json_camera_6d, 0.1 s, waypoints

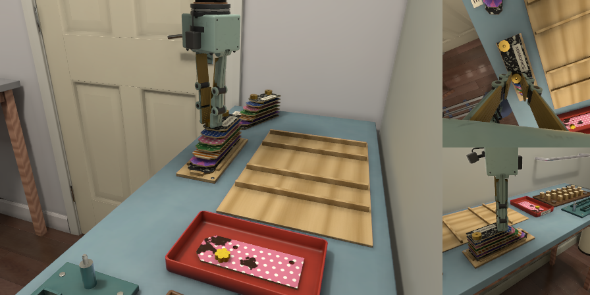R -26 -81 856, -1 91 41, 66 31 -68, 27. Camera 1302, 1 -91 -41
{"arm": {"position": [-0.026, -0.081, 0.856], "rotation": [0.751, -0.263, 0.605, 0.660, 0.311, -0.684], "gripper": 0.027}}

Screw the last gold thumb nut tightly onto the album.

{"arm": {"position": [-0.026, -0.081, 0.856], "rotation": [0.745, -0.266, 0.611, 0.667, 0.309, -0.678], "gripper": 0.038}}
